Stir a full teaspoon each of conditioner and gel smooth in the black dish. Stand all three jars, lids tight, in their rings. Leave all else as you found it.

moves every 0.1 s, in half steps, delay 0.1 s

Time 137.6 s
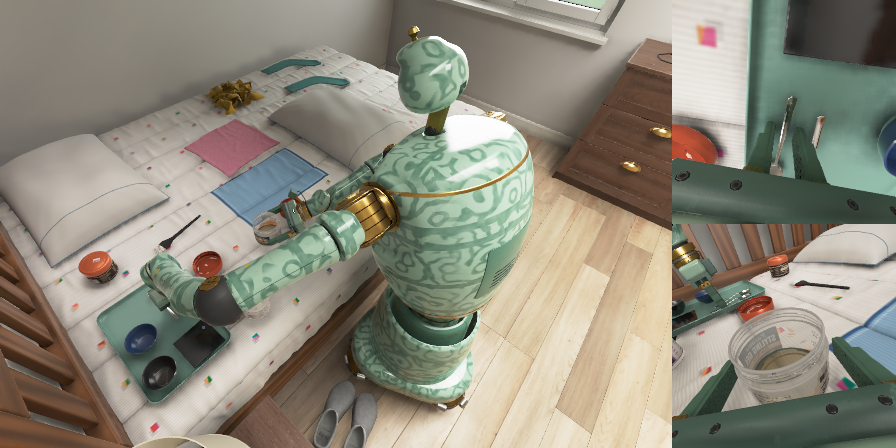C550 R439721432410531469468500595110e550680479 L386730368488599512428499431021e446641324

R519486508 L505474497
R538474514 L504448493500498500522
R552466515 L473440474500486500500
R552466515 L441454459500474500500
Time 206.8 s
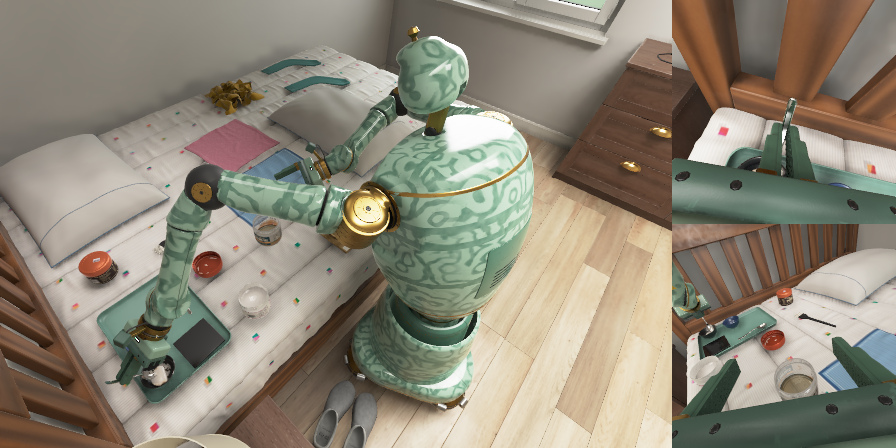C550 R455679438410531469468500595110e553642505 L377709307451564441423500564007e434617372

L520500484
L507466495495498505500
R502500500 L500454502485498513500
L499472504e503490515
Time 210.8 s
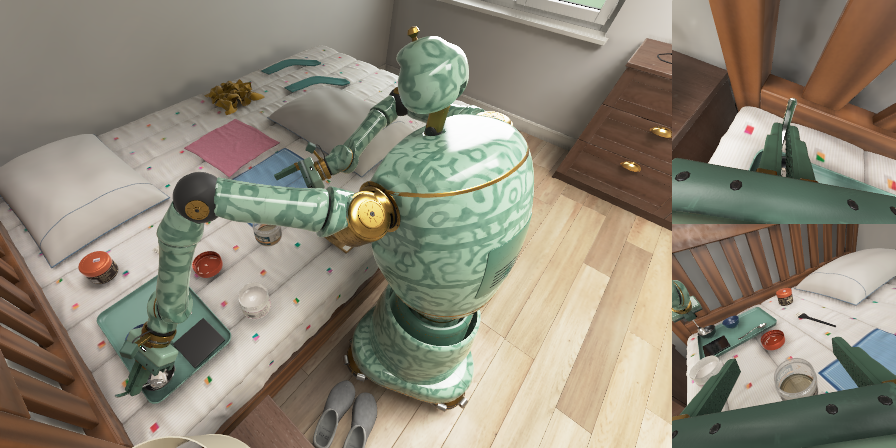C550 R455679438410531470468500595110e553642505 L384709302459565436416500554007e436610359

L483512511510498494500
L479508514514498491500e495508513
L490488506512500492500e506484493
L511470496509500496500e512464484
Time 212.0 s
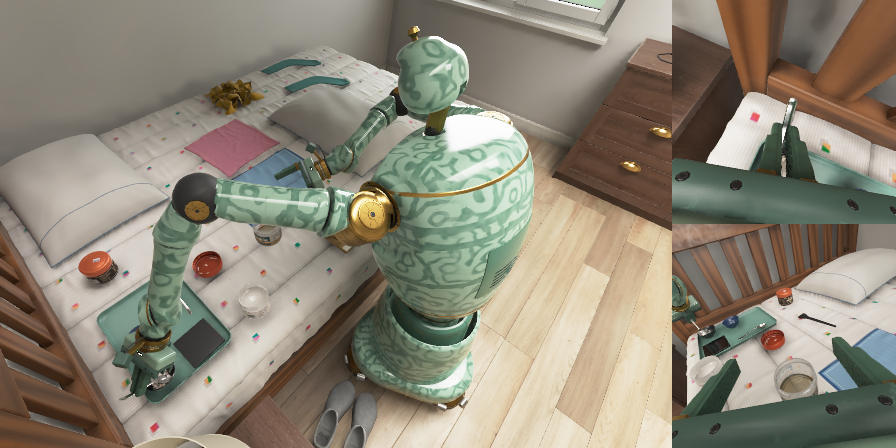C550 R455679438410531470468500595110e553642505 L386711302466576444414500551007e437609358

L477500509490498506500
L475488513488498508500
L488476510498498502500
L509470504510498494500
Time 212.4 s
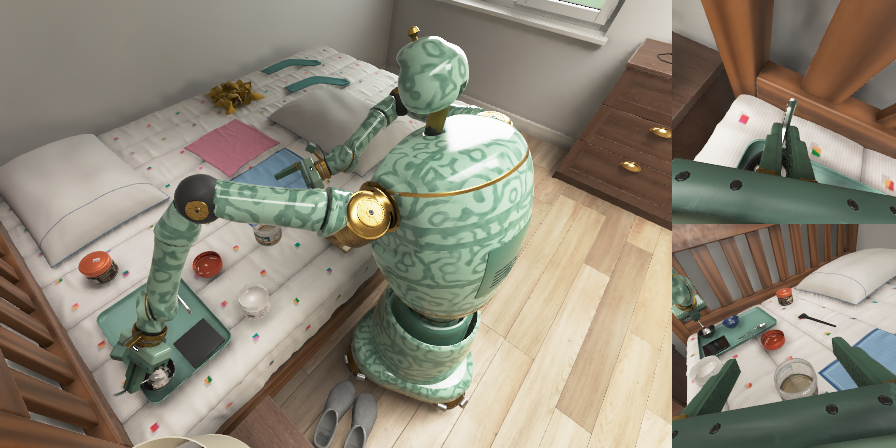C550 R455680438410531470468500595110e553642505 L381709305465572440413500550007e436611361

L530480513511498494500
L540494523e508474512
L527506518e502492511
L507512504500498500500
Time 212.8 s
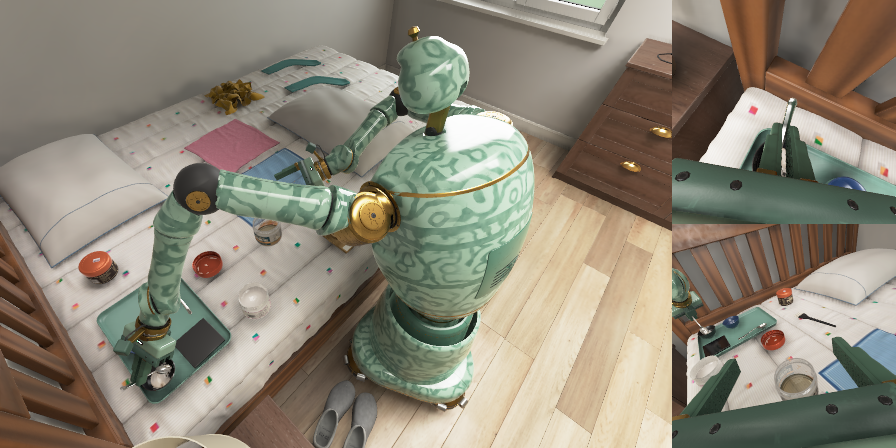C550 R455680438410531469468500595110e553642505 L387707308468575443413500549007e438605360

L497516493
L493516492500498500500
L495510495
hold
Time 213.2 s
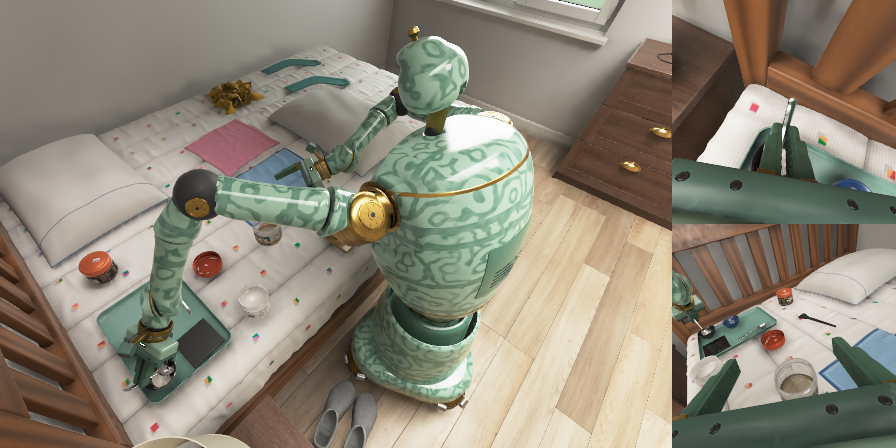C550 R455680438410531469468500595110e553642505 L386711307469575442412500548007e437608359

hold
hold
L495504495
L488506489498498502500
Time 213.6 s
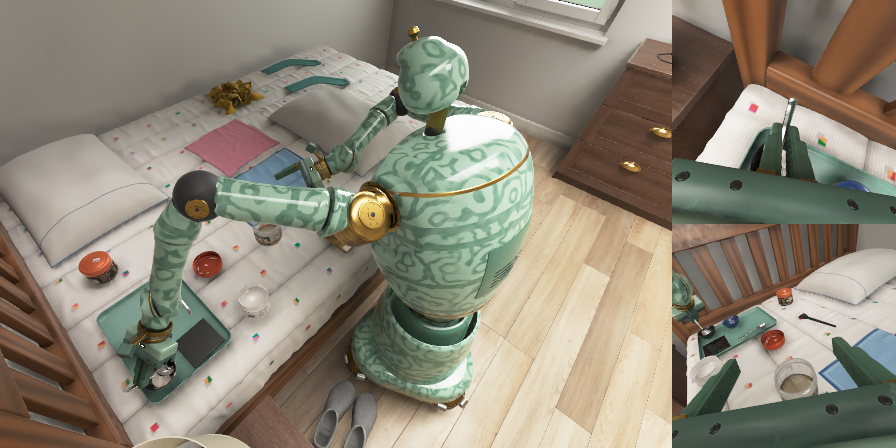C550 R455679438410531469468500595110e553642505 L386711307468575443412500548007e437608359

L481498486489498506500
L476488487484502509500
L490496492495514503500
L510506492510520494500
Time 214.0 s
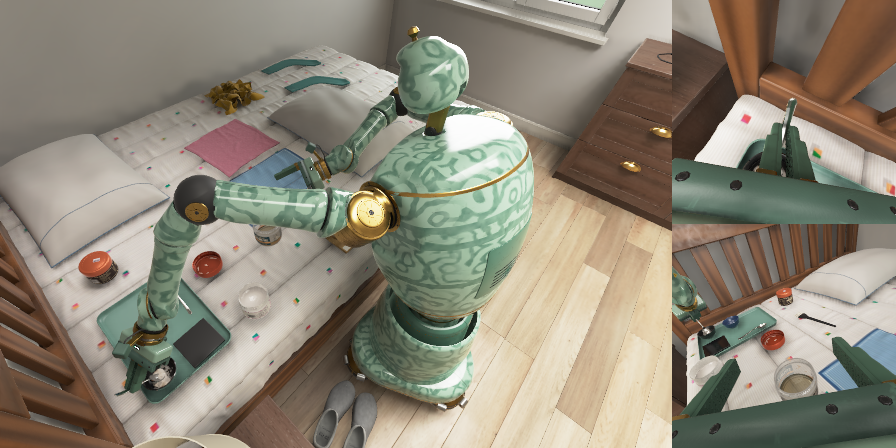C550 R455680438410531470468500595110e553642505 L382711304464570439414500551007e436612360

L523500491500494500500e500496500
L527486489481458512500e494512517
Re498502502 L522478494468440516500e491532525
L516480499467436509500
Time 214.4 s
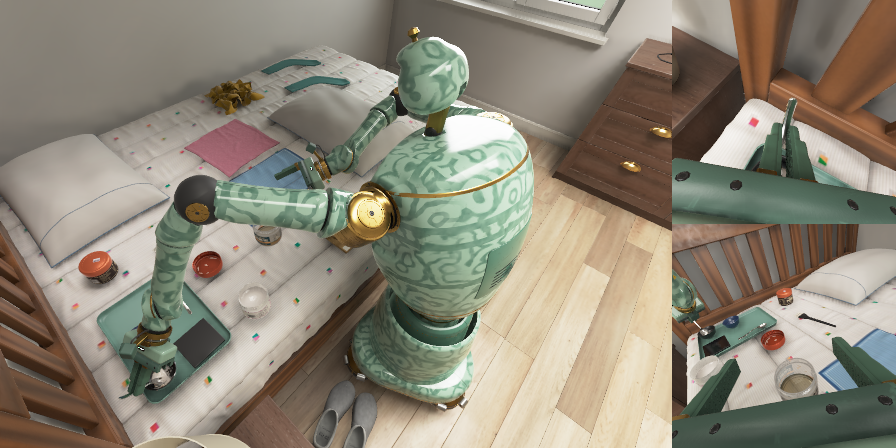C550 R455680438410531470468500595110e553642505 L386709302474562426405499532006e435614361

L505488505479450504500
L493502505500474500500
L477508503517504498500
L468510505526534495500
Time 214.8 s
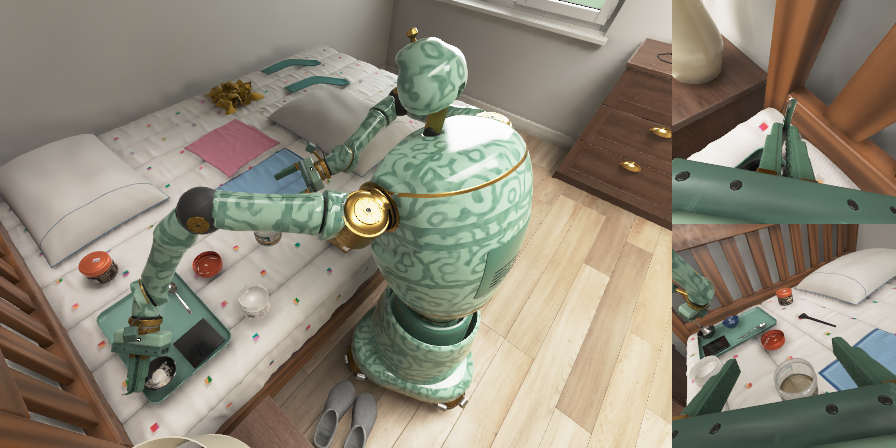C550 R455680438410531469468500595110e553642505 L385708303491558419401500510006e434620361

L464512513526558493500
L464514523524572491500e514460472
L473514529521576490500
L493508531514568491500
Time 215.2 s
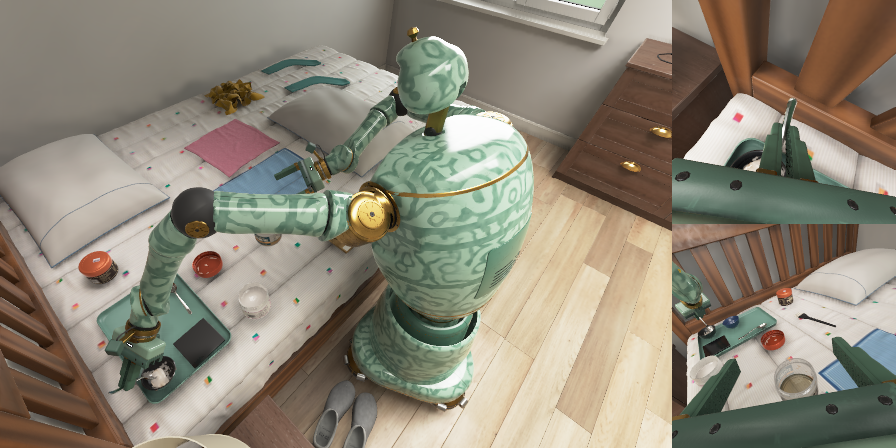C550 R455679438410531469468500595110e553642505 L377711307461573443417500556006e437612352

L513506525508546493500
L525502507
L532500482500490500500
L534498458500460500500e490504537
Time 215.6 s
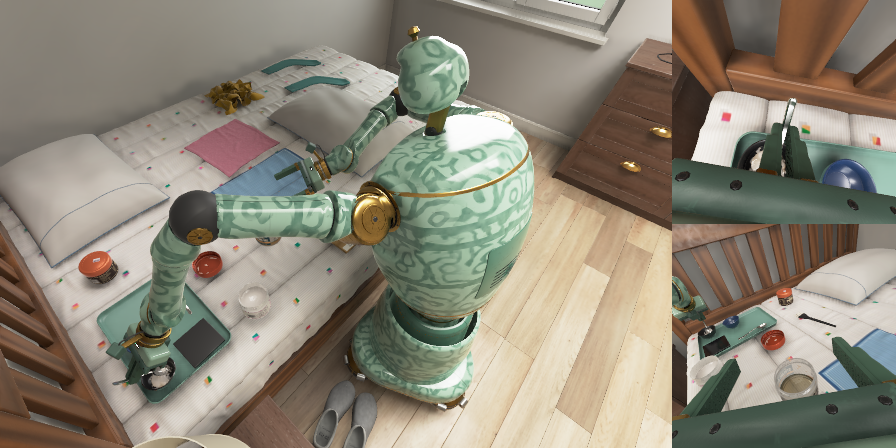C550 R455679438410531469468500595110e553642505 L380712309453576454430500571006e440608345

L530492455490438506500e480520553
L531480472472424514500e476534562
Re500498500 L531474488460422516500e475550566
L518478502463430510500e479566551
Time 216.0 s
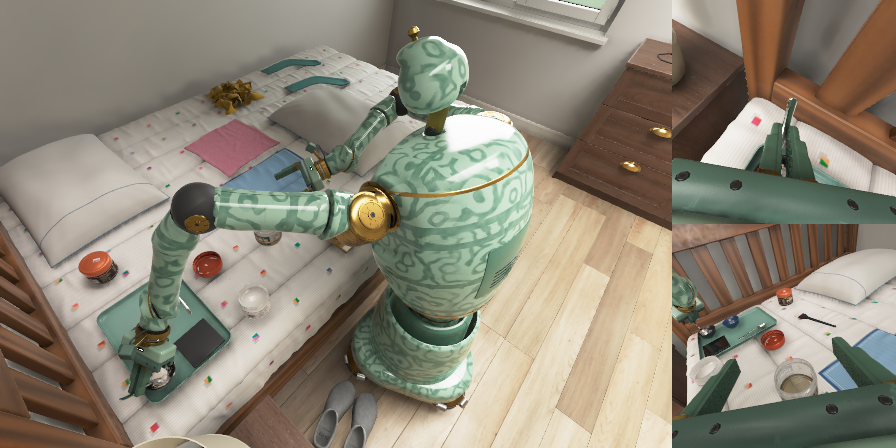C550 R455679438410531470468500595110e553642505 L386709302475566429405500533006e437611354

L501490506479450504500
L489502506502478498500
L477510501519510498500
L466512505527538498500
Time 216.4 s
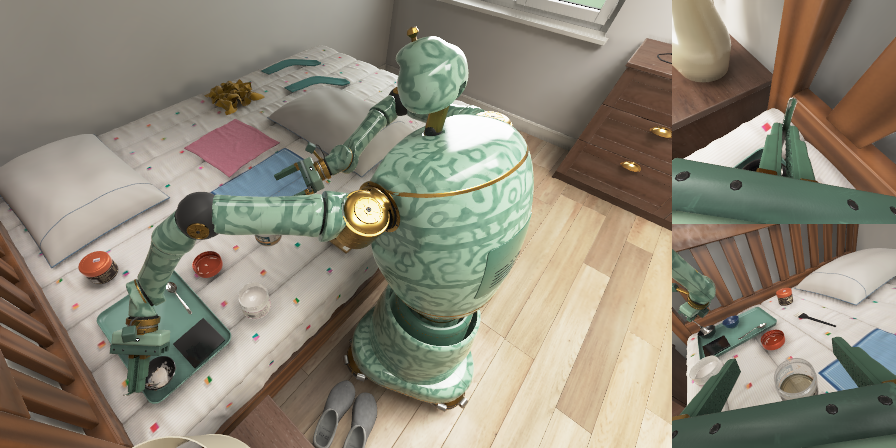C550 R455679438410531469468500595110e553642505 L386708302496558419400500505006e434621359

L464514513528560494500
L464516523526574491500e518454465
L473514529521576490500
L491506531512566492500
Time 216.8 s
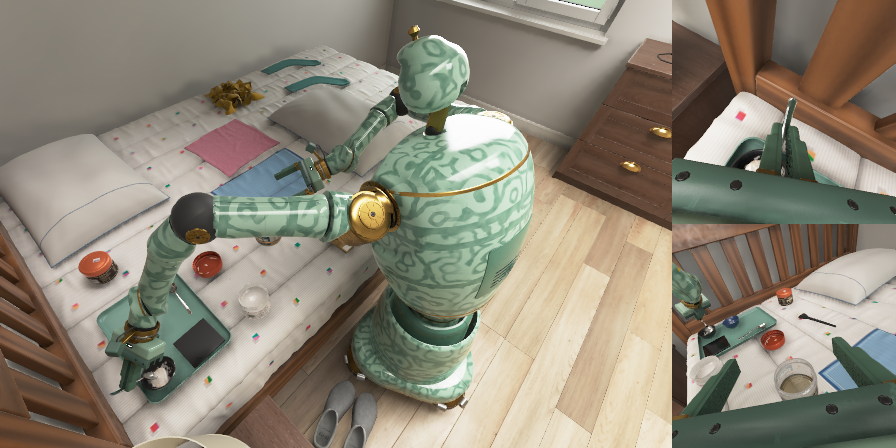C550 R455679438410531470468500595110e553642505 L378711306467573440412500548006e437613350

L511504523505544497500
L527500506502514498500
L535498479500482502500
L538492457495448505500
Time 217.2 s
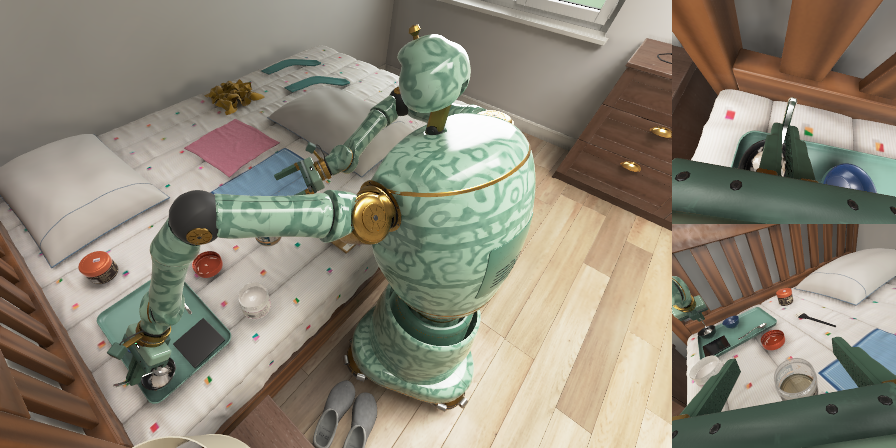C550 R455679438410531469468500595110e553642505 L381712309456575451425500567006e439608346

L534486456481424510500
L531476478462414514500
L525478499461424510500
L505492507483448502500
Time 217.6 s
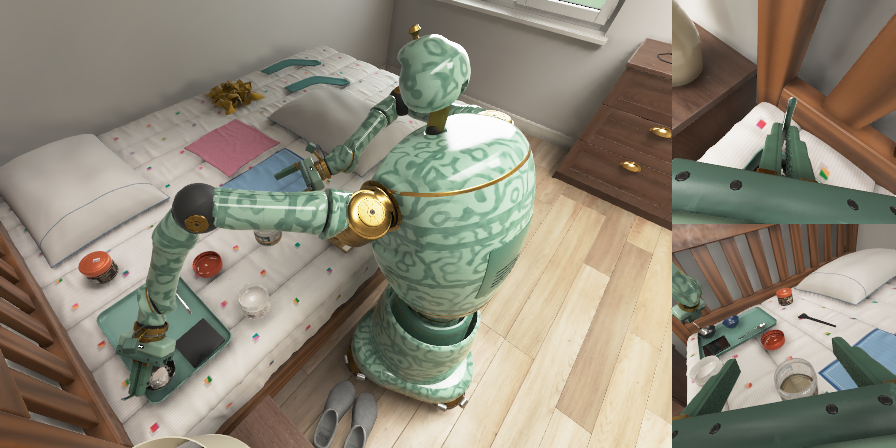C550 R455679438410531470468500595110e553642505 L387708302484561422402500520006e436613356

L485504503507484497500
L471512502521524496500
L463514508528554496500
Re500500502 L464516517528572492500e517452461
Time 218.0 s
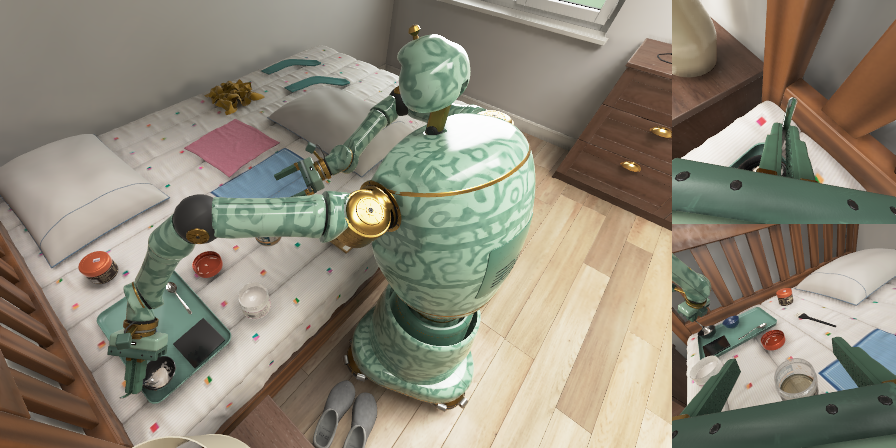C550 R455679438410531469468500595110e553642505 L382710303483567428403501524006e436616352

L477514522523572491500
L495508523513556495500
L514502511
L528500486502488498500
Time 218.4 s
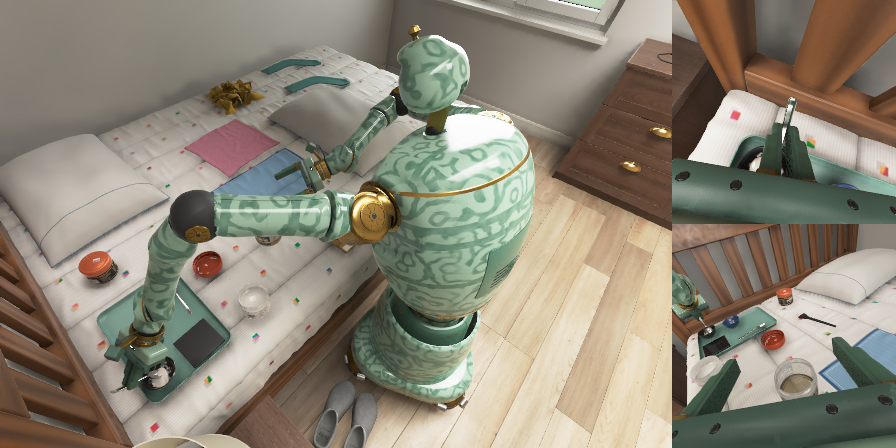C550 R455679438410531469468500595110e553642505 L380712307462575446419500558006e438610349

L533496472496458501500
L534486477482440508500
L527482487474440509500e482532545
L515484497476452505500
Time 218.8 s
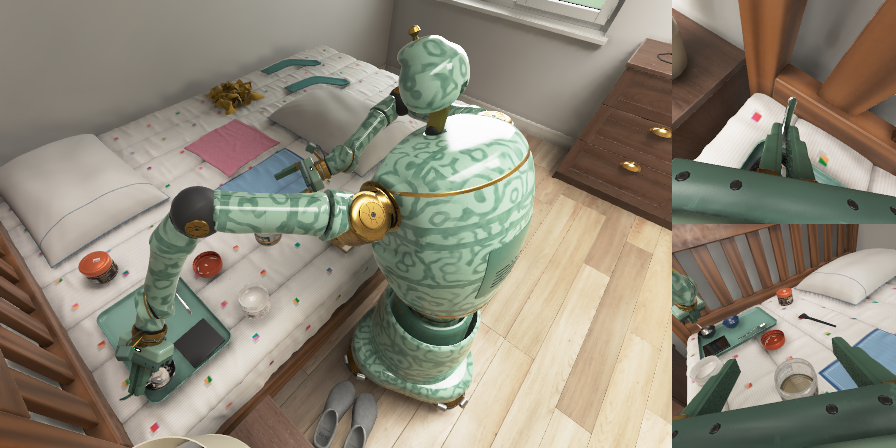C550 R455679438410531470468500595110e553642505 L386710302478569432405500531006e437611352

L505492503485470503500
L502494502
hold
hold
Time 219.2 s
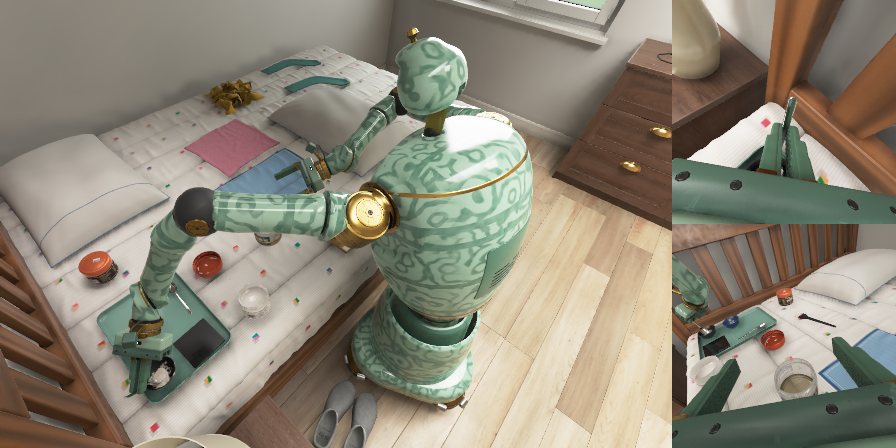C550 R455679438410531470468500595110e553642505 L387709302490562423401500513006e435617357

hold
L494502501506508499500
L485506503513516497500
L483508502515524497500
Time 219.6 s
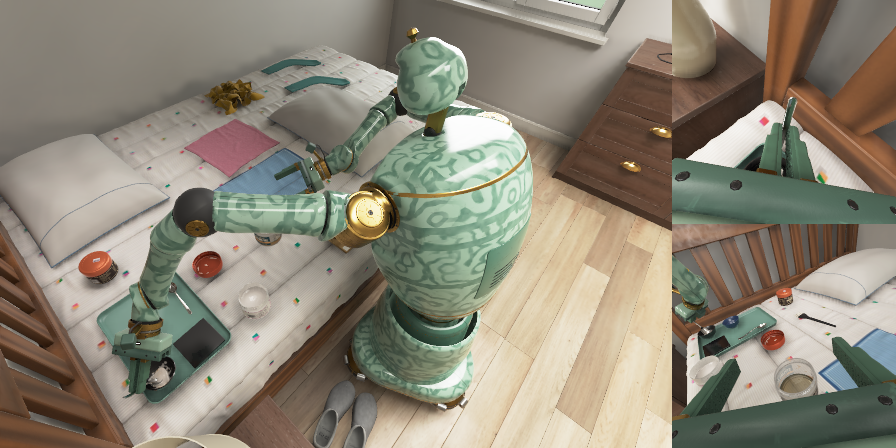C550 R455679438410531469468500595110e553642505 L386709303488565425401500517006e435616356

L485508503515530497500
L493504503511522498500
L502502500506510499500
L504502499504506499500
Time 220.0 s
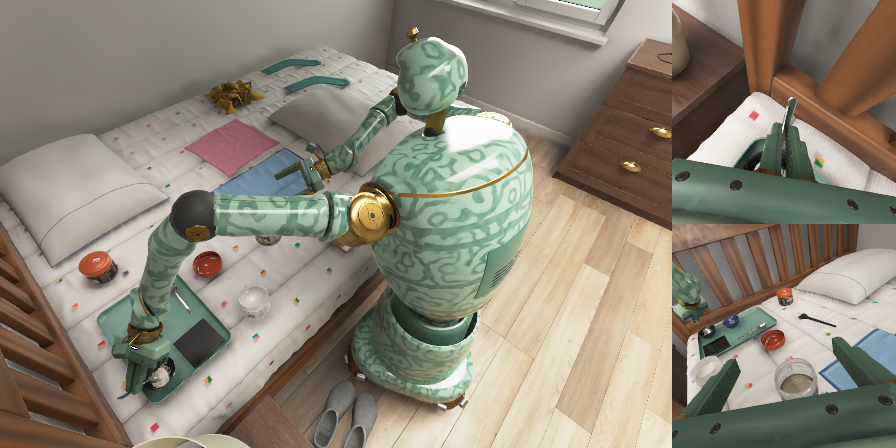C550 R455679438410531469468500595110e553642505 L384711303477572434406500533006e437613351

L504502499504504499500
L509498496500496500500
L516494493494486501500
L520488494485472503500
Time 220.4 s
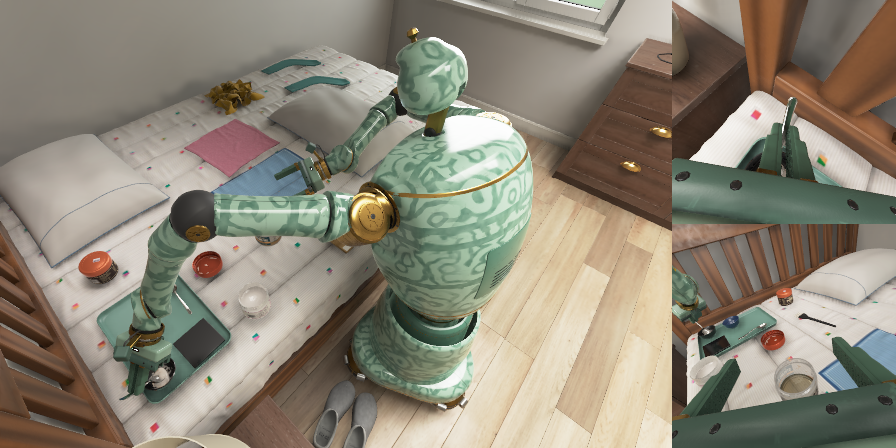C550 R455679438410531469468500595110e553642505 L385711303478572435405500532006e437612350

Re500500498 L517484498478462506500e485528540
L508488502483464504500e487534530
L498496502492476500500
L485504501504500499500
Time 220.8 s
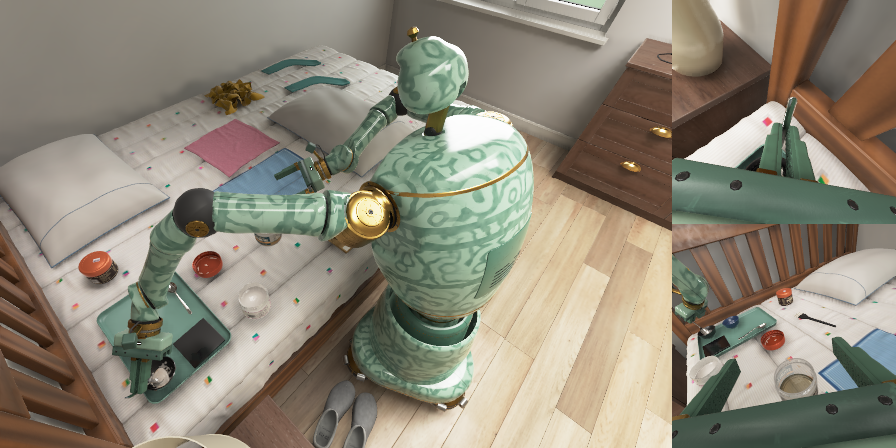C550 R455679438410531469468500595110e553642505 L387709302493563423400500508006e435617356

L477508503517526498500
L469510510524550495500
L468512518524564493500e515464468
L481510522515562495500e510468494
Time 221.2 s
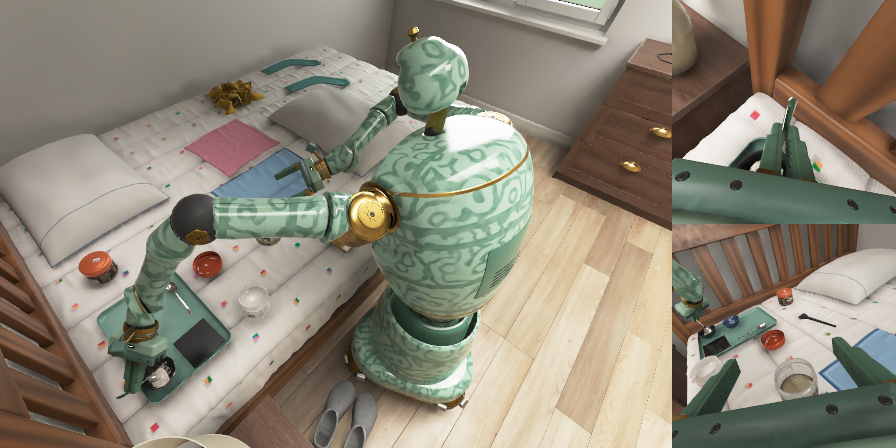C550 R455679438410531469468500595110e553642505 L382711304479572434405501531006e436615351

L500502520506546499500
L524500501502510500500
L540496478498474500500
L550478470485444505500
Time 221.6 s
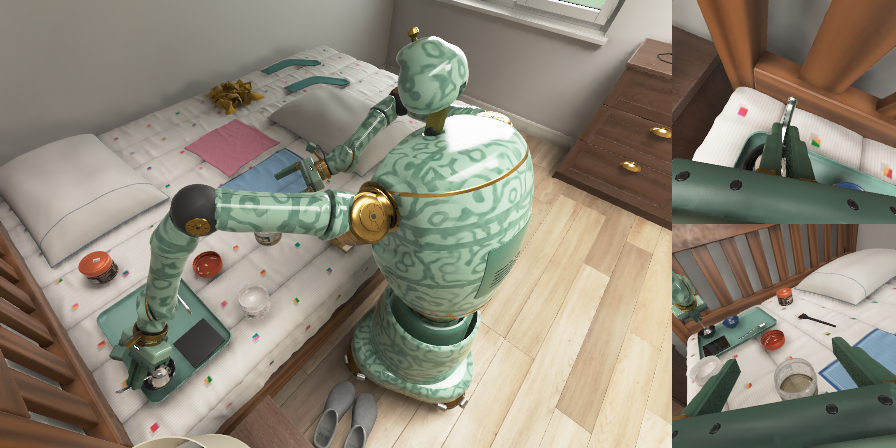C550 R455679438410531469468500595110e553642505 L383712306467575443414500550006e438609351

L552460476467426511500
L537458488457422509500
L515474499460430504500
L490490506476450499500e485584501
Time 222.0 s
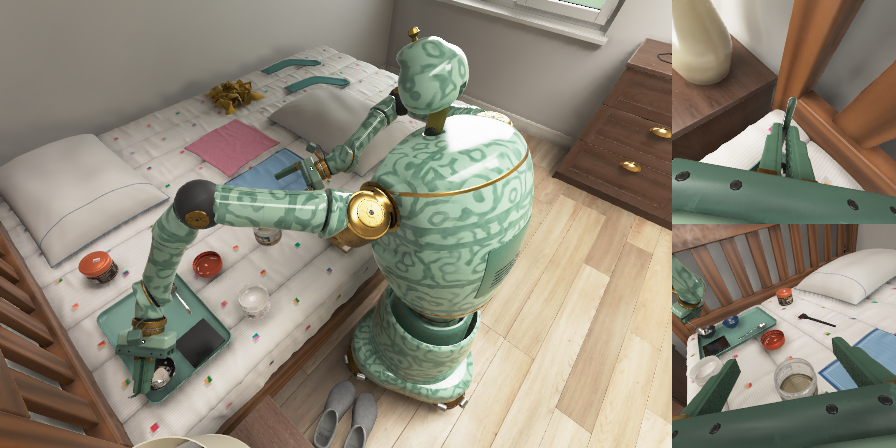C550 R455679438410531470468500595110e553642505 L391705301503555416400499497006e434619360

L476500505494476499500e495558474
L467504499516508501500e503504456
L461512500531536500500e515460442
Re500502500 L457518509539560498500e522440435
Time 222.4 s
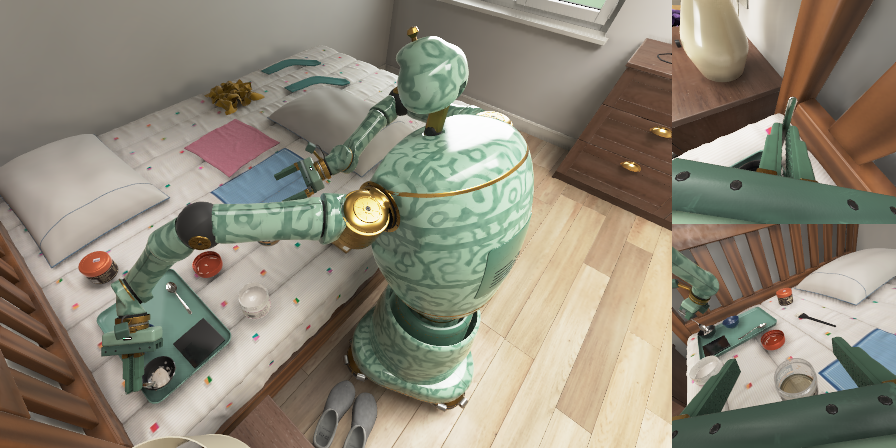C550 R455679438410531469468500595110e553642505 L384706302503561421400501497006e435622352

L459522520538574496500
L472516535526574495500
L491510543513566495500
L518504532507546497500
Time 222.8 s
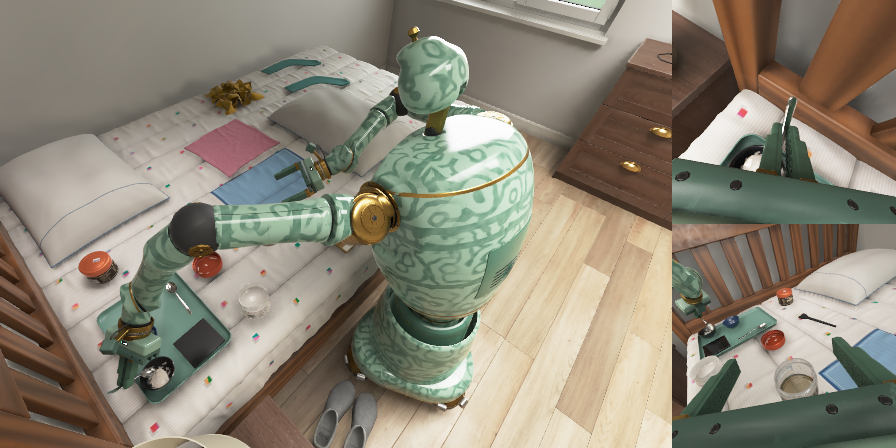C550 R455679438410531469468500595110e553642505 L378709308469575441412500547006e439611343

L540500513
L553500481502486500500
L554498457498456500500
L544490456481434504500
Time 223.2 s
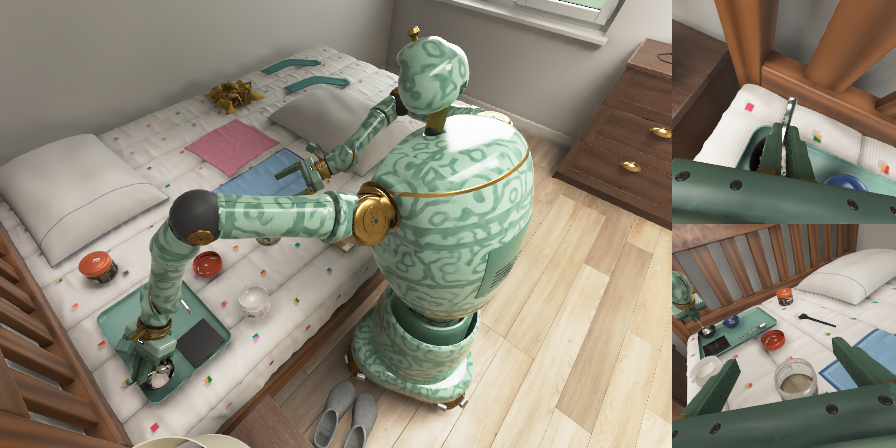C550 R455679438410531469468500595110e553642505 L386709307469575442411499547006e441606344

L533480470463422508500e467554556
Re500500500 L519478488458424505500e465580566
L506482499463432500500
L491492504480454500500
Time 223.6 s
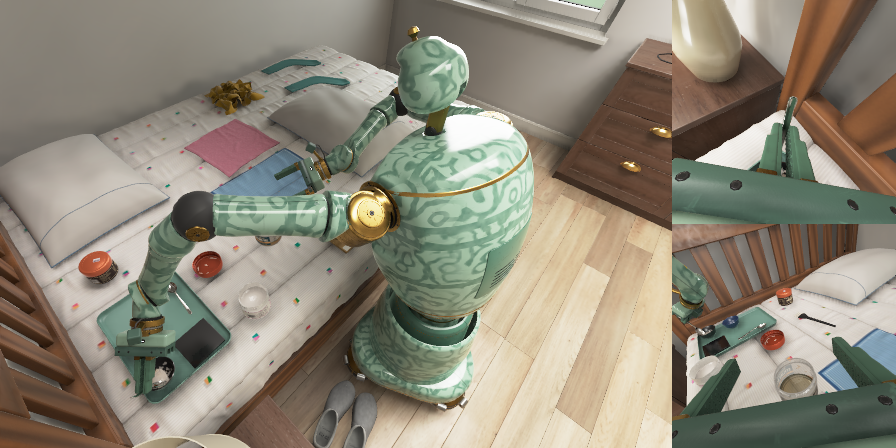C550 R455680438410531470468500595110e553642505 L392706302504557418400500495006e436615353

L477502503498480500500e495558493
L467508499518512502500e507500459
L462514498532540503500
L458518507537564500500
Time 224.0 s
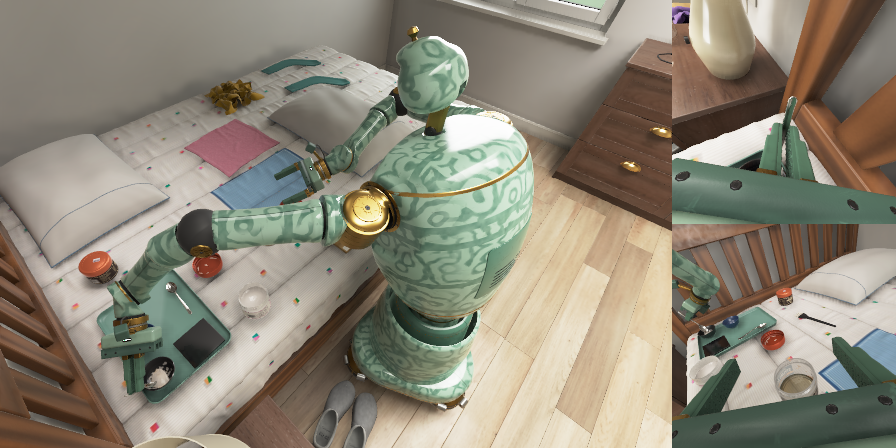C550 R455679438410531469468500595110e553642505 L385707302506562422400501493006e435624349

L457520519535578497500
L470516534526578495500
L489510541513568497500e518452483
L516504532506544499500e509458506
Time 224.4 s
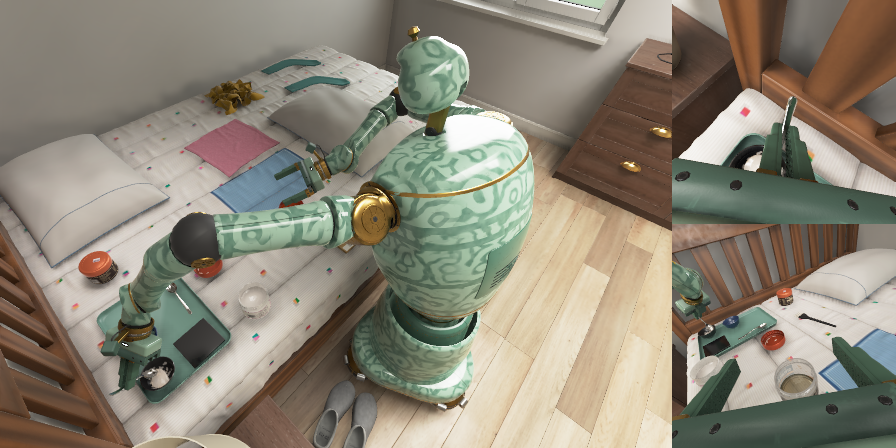C550 R455679438410531469468500595110e553642505 L379710308471575440411500545006e440612339

L536500512
L549498482502484500500
L551500462500464500500
L533500470500470498500
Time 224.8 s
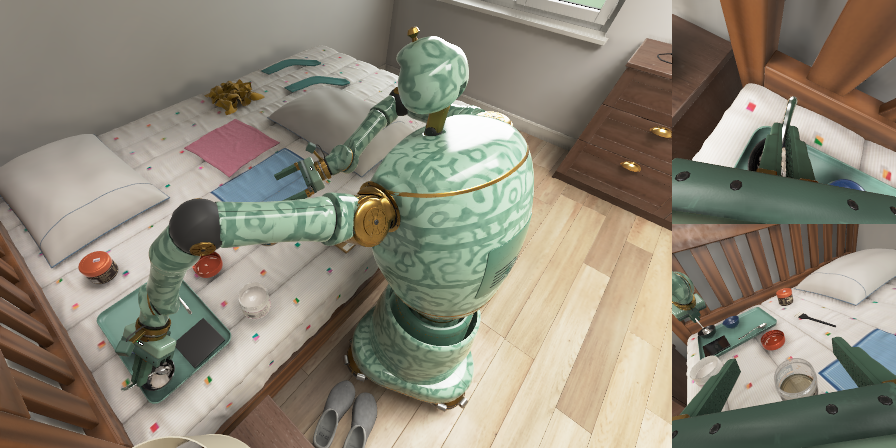C550 R455679438410531469468500595110e553642505 L386710307471575441410499544006e441607340

L513500486
hold
L502498500
L504496499496494501500
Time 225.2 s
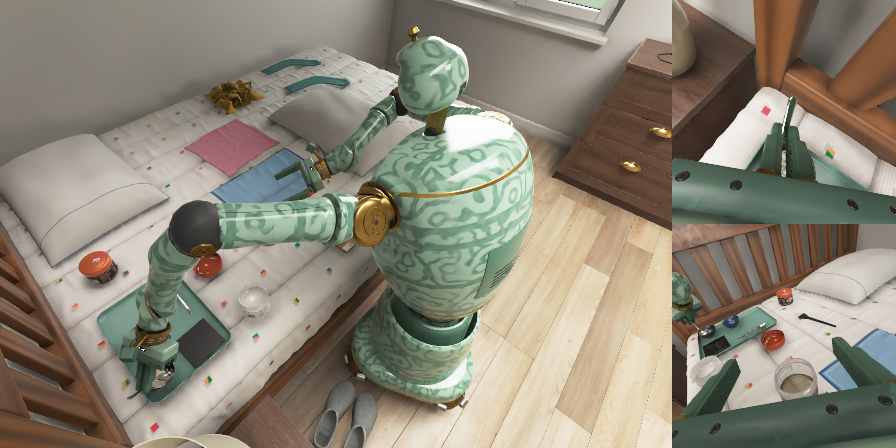C550 R455679438410531469468500595110e553642505 L389710304477576439406500535006e442608340

L512488490481466504500
L519482486464436507500e467550556
L516480491456428505500
L506482501461436502500
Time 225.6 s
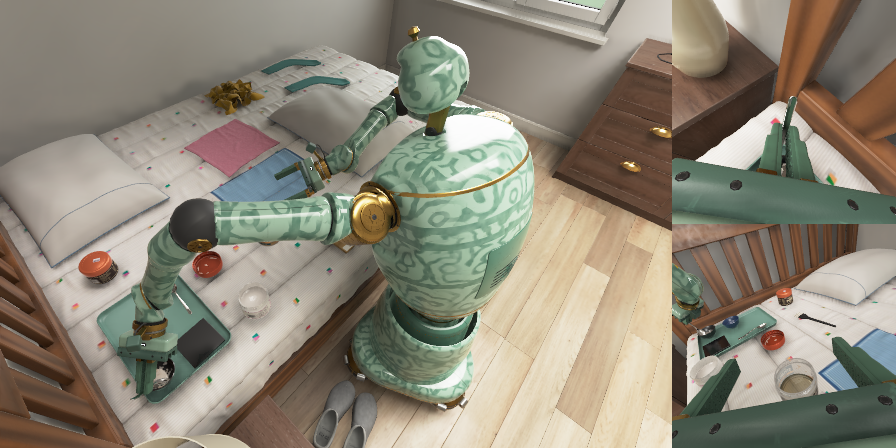C550 R455679438410531470468500595110e553642505 L392707302496563422400500505006e438613346

L491492504482458500500
L477502501504484501500
L468508495520516502500
L462512498530542502500
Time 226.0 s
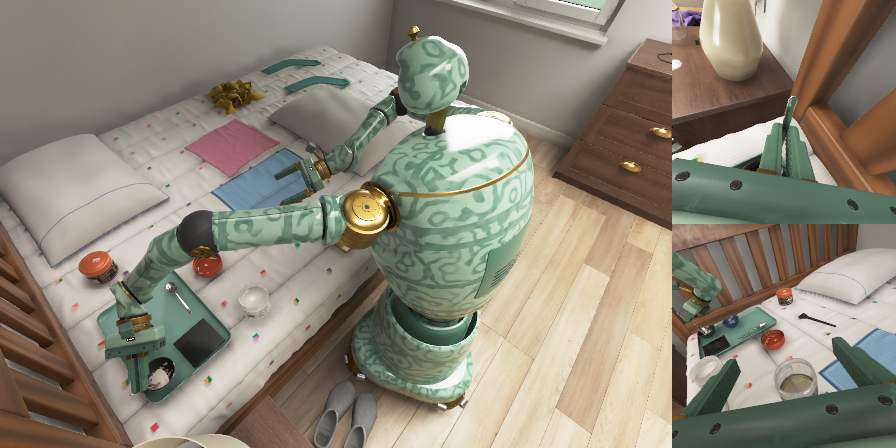C550 R455679438410531469468500595110e553642505 L388707302513558419401501485006e434627351

L458516507535564499500e521436439
L459518518533576497500
L473516531523576497500
L488510536513566497500
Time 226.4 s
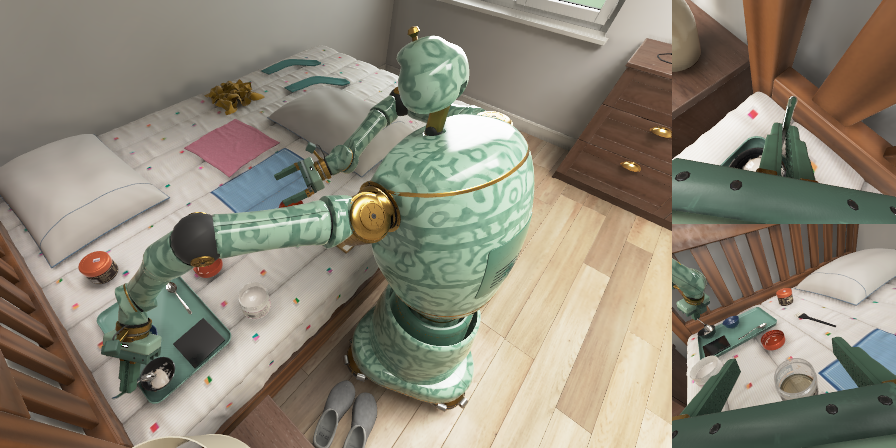C550 R455679438410531469468500595110e553642505 L379710305478574436406500534006e439615340

L513504527505544497500
L533500509502518498500
L547498483502486500500
L549496463498458502500
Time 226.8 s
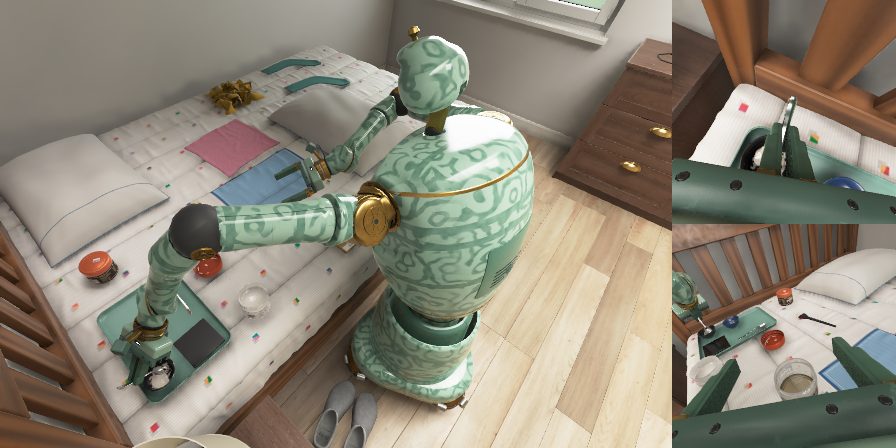C550 R455679438410531469468500595110e553642505 L383711308467576443414500550006e441609339

L543490464483436504500e481524533
L534484477466424507500
L522478492458424505500
L510480502461434500500
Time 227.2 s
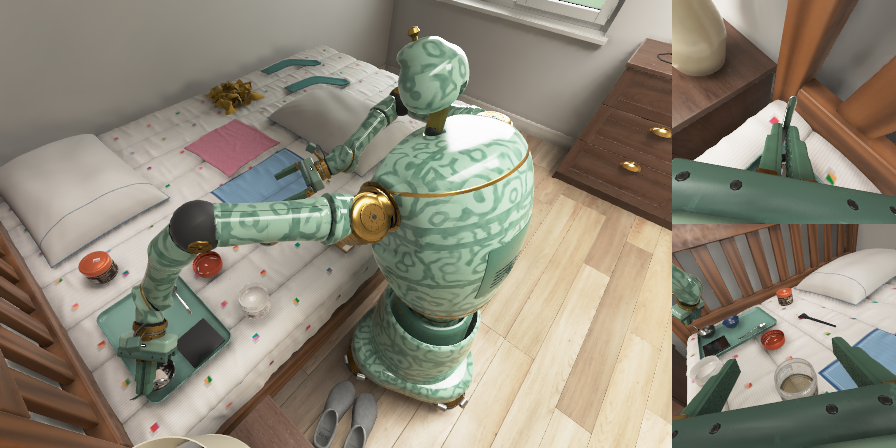C550 R455680438410531470468500595110e553642505 L391708302496564423400500506006e438613345

L495492505482456498500
L482504500504484501500
L470508496520516502500
L464512496528542504500
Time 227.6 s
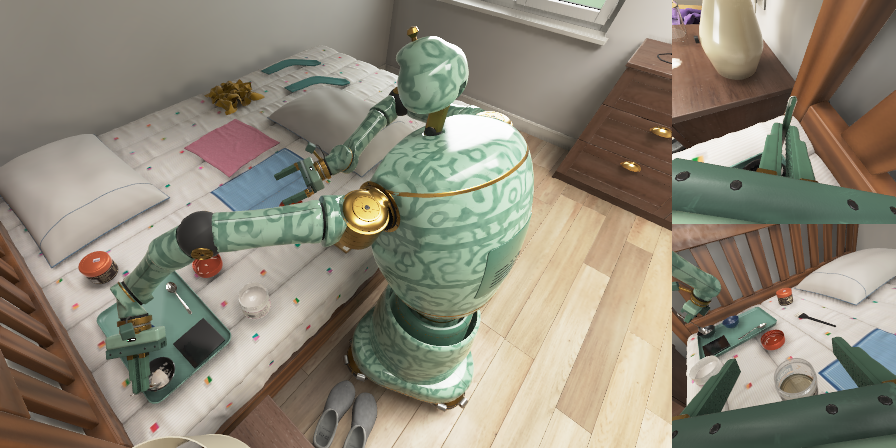C550 R455679438410531469468500595110e553642505 L389707302515557419402501482006e434628352

Re500502500 L458516505533564501500e522440443
Re500504500 L457518517531576497500e526444444
L471514529522576494500e523452458
L487510534513566497500e519456479
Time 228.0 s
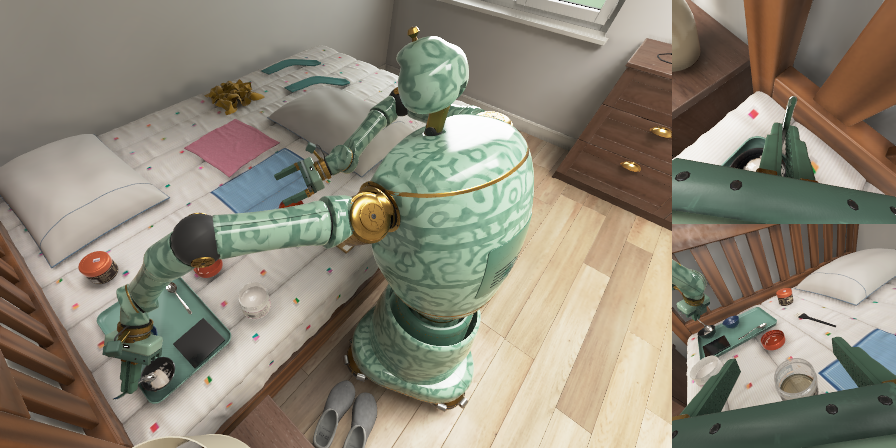C550 R455679438410531469468500595110e553642505 L380711305478574436406501534006e439615339

L509504526506544499500
L531500509
L542498485500484498500
L544498467500458500500
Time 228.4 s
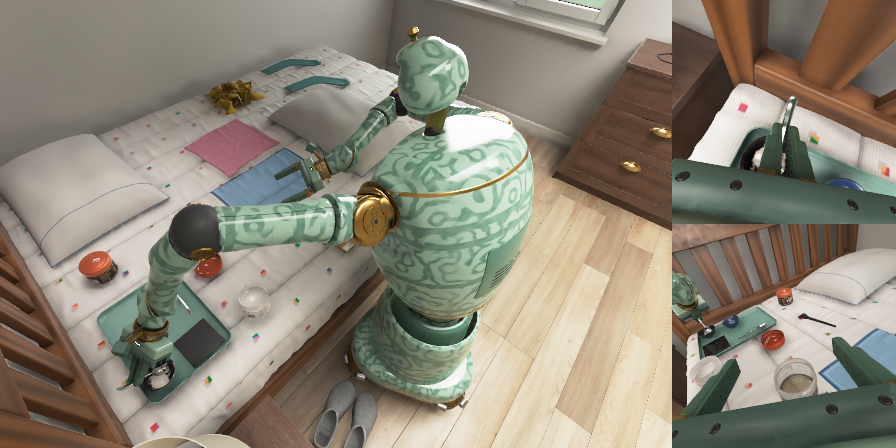C550 R455679438410531469468500595110e553642505 L384711307469575442412500547006e441609340

L538502477500436500500
L529504500500422500500
L515502514500424498500
L502502509500440498500
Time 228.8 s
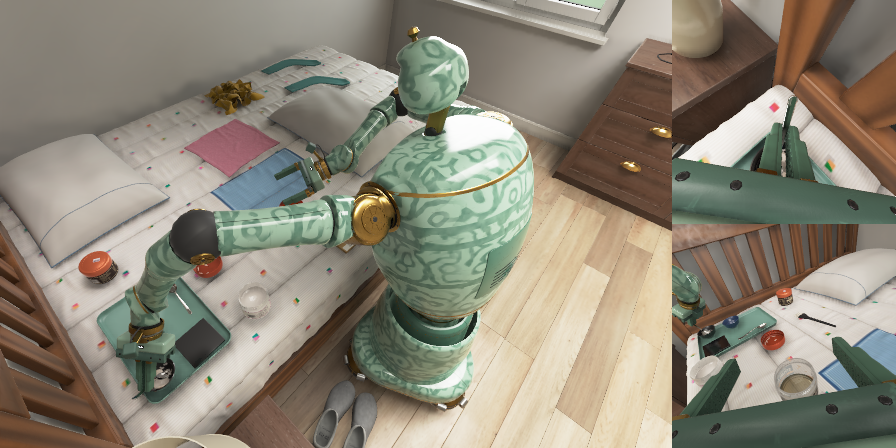C550 R455679438410531470468500595110e553642505 L390712305497575434400500505006e440614340

L479500491500488500500
L460496479498538502500e502496492
L455484488479568504500
L464474505459578508500
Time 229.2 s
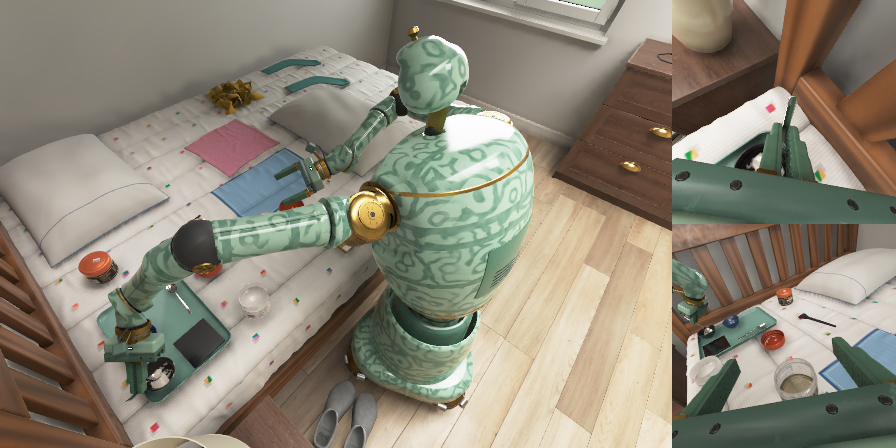C550 R455679438410531470468500595110e553642505 L383711303491571430401500513006e438618342

L481476510459572512500
L499484506473558511500
L515496497496532501500
L525506489514502493500
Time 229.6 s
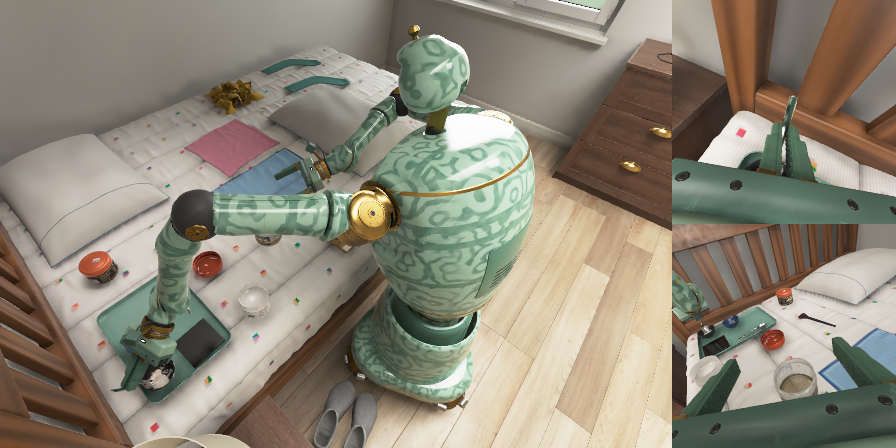C550 R455679438410531469468500595110e553642505 L382708304457555429414500551006e437612351

L532512484523470489500
L536512487525446489500
L542514497526430493500
L544516505526422495500
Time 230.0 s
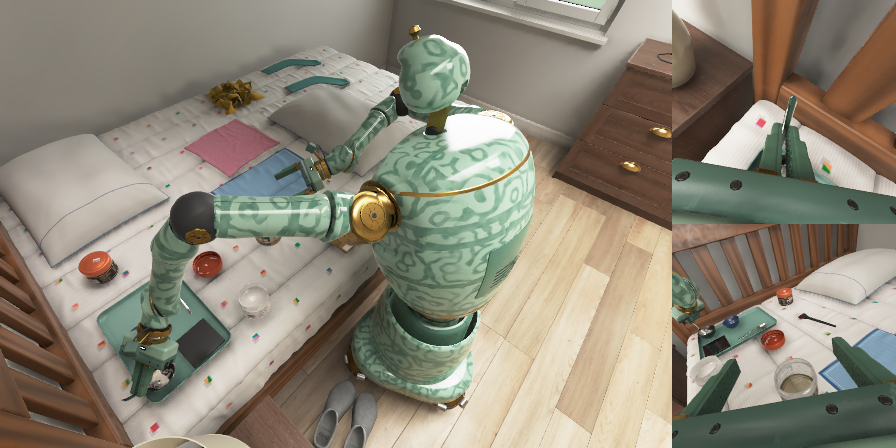C550 R455679438410531469468500595110e553642505 L388710302480568429404499527006e438611348

L535512516519430498500
L521504525509444498500
L495500522502470498500
L472500508502498500500
